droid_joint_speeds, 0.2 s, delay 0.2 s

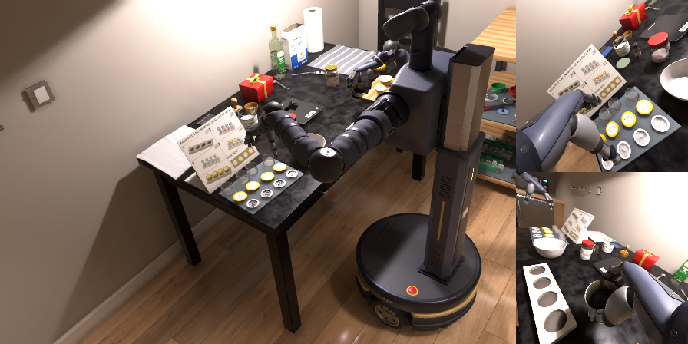R joints 9 34 14 127 81 -89 -1, 419 -212 878, -4 47 -88, 79 55 26, 52, tips 16 13 125, 21 80 125, 4 80 125, -13 75 121, -28 75 109. L joints 45 101 -37 123 90 -57 19, 431 400 941, 0 0 -100, -99 17 0, 96, tips 15 12 123, 21 -106 124, 4 -106 125, -13 -107 122, -28 -104 102. Torso joints 568. Base. Camera -549 1314 1875, 60 -52 -61, -73 -66 -15

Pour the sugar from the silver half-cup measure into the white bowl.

[0.54, -0.31, -0.85, -0.06, -0.43, 0.01, 0.04, 0.61, 0.000, 0.000, 0.000, 0.000, 0.000, 0.000, 0.000, 0.000, 0.000, 0.000, 0.000, 0.000, 0.000, 0.000, 0.000, 0.00, 0.01, -0.01, 0.00, 0.00, 0.01, 0.00, 0.00, 0.000, 0.000, 0.000, 0.000, 0.000, 0.000, 0.000, 0.000, 0.000, 0.000, 0.000, 0.000, 0.000, 0.000, 0.000, 0.003, 0.000, 0.000, 0.00]
